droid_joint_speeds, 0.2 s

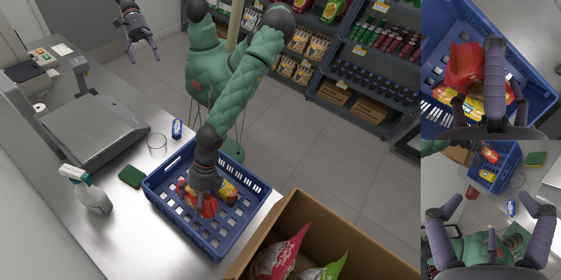R joints 0 -5 23 117 58 41 78, 456 -34 349, 29 79 -54, 85 -47 -22, 102. L joints 17 32 24 70 -50 28 89, 685 413 134, 41 21 -89, 88 -36 32, 95. Torso joints 353. Camera 898 579 832, -51 -35 -79, -64 76 8

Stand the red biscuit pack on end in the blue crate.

[0.00, 0.00, 0.00, 0.00, 0.00, 0.00, 0.00, 0.00, -0.06, -0.28, 0.53, -0.17, -1.39, 0.03, 0.85, 0.31, 0.000]
